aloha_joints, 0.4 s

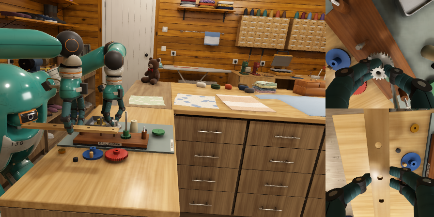R joints 150 62 -100 88 -58 92 122, 528 -148 1035, -1 0 -100, -34 94 0, 25, tips 0 -20 145, 12 21 146, -12 21 146. L joints 145 56 -99 93 -61 84 136, 516 90 979, 0 0 -100, 27 96 0, 8, tips 0 14 145, 12 -5 146, -12 -16 147. Torso joints 363. Base. Camera 998 -664 1298, -33 90 -28, 93 36 6
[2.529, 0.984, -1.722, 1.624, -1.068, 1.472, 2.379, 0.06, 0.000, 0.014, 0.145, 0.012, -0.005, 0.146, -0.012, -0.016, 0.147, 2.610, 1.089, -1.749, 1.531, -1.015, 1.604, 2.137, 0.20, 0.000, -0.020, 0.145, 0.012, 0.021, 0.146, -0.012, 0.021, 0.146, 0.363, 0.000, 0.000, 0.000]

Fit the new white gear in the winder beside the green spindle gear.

[2.520, 0.984, -1.725, 1.632, -1.076, 1.461, 2.385, 0.00, 0.000, 0.005, 0.141, 0.012, -0.004, 0.145, -0.012, -0.004, 0.143, 2.611, 1.089, -1.749, 1.532, -1.015, 1.605, 2.137, 0.08, 0.000, 0.020, 0.121, 0.012, -0.016, 0.125, -0.012, -0.016, 0.125, 0.363, 0.000, 0.000, 0.000]
